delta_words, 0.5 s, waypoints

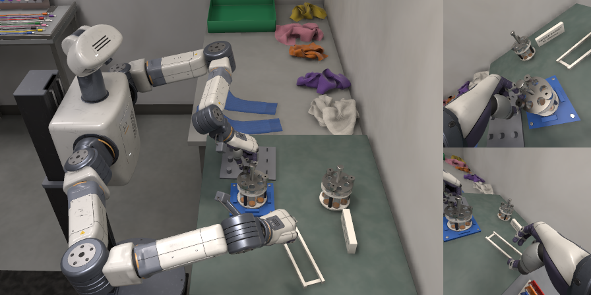R 93 887 704, 1 95 31, 84 -18 51, 38, tips 14 20 125, 24 73 125, 6 73 125, -10 40 66, -22 39 60. L 38 957 1023, 0 100 0, -99 0 -17, 0, tips 4 -36 125, 27 -58 126, 7 -45 71, -10 -41 64, -22 -40 58. Camera 1069, -3 65 76, 100 4 0

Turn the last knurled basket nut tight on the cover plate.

R right 0t500500500i500500500m500501500r500500500l501501499 L right 0 open 13t509509500i490491500m500500499r500500500l500500500
